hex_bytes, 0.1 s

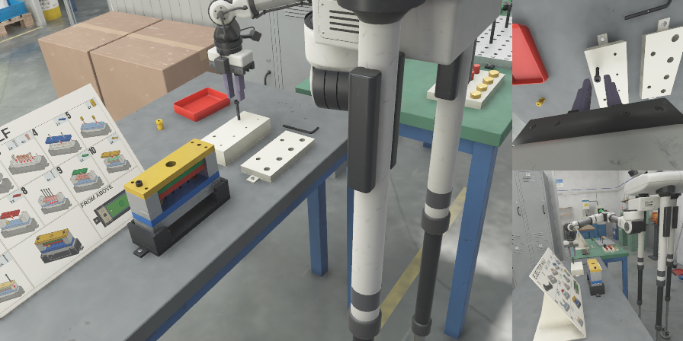R -112 579 1220, 0 100 0, 80 0 -60, 24. Base. Camera 698, -6 56 83, 99 10 0

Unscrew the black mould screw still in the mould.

7DB80C6F680280181CC88800800800
